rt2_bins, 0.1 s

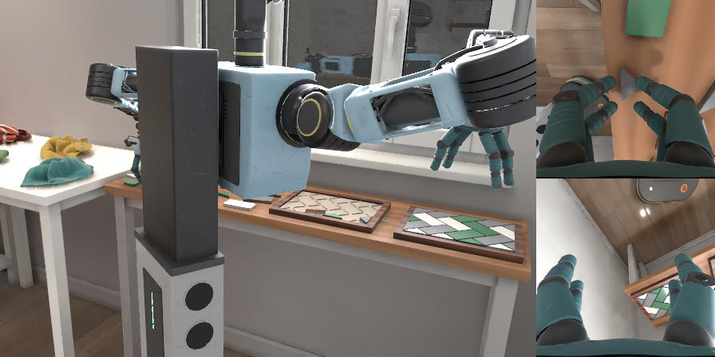R 352 -311 275, 0 0 -100, 0 100 0, 112, tips 19 -66 131, 19 66 131, -19 66 131, -19 -66 131. L 58 660 43, 0 0 -100, 85 52 0, 21, tips 18 19 131, 19 -19 131, -19 -18 131, -19 18 131. Base. Camera -443 -841 506, 52 81 -28, 84 -54 3

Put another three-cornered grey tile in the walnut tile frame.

0 128 128 128 128 128 128 0 128 128 128 128 128 128 128 128 128 128 128 128 129 128 124 128 128 130 206 128 128 128 128 128 128 128 128 128 128 128 128 128 128 128
